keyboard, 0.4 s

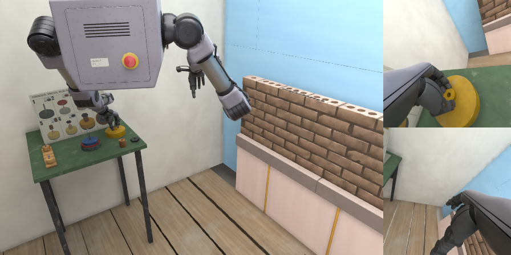R -6 448 1335, 1 100 4, -2 -4 100, 96, tips 15 -12 123, 26 105 124, 5 106 125, -16 106 122, -40 102 103. L -496 711 1495, 0 100 0, -31 0 -95, 24, tips 15 -27 124, 22 -66 125, 5 -65 125, -11 -40 63, -27 -37 58. Base. Camera 1607, -2 44 90, 100 4 0

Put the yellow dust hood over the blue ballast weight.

L> a2 r48 s2 e6 x15 index 0 1 0 middle 0 2 -1 ring 0 0 -4 little 0 0 -2
